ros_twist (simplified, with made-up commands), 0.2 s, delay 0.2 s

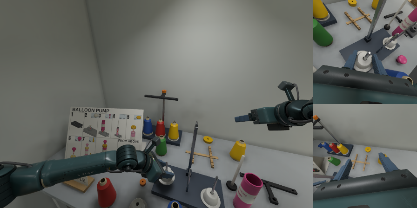R 485 -400 316, 79 0 -61, -1 -100 0, 80. L 453 -83 111, 25 -68 -69, -94 -35 0, 44. Base. Head -5 24. Camera 121 -8 559, 91 -8 -41, -9 -100 0

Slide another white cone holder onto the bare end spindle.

right_twist: {linear: {x: 0.000, y: 0.000, z: 0.000}, angular: {x: 0.00, y: 0.00, z: 0.00}}
right_gripper: {position: 0.080}
left_twist: {linear: {x: 0.000, y: 0.000, z: -0.059}, angular: {x: 0.00, y: 0.00, z: 0.00}}
left_gripper: {position: 0.034}
cmd_vel: {linear: {x: 0.000, y: 0.000}, angular: {z: 0.00}}
head: {pan: 0.00, tilt: 0.00}
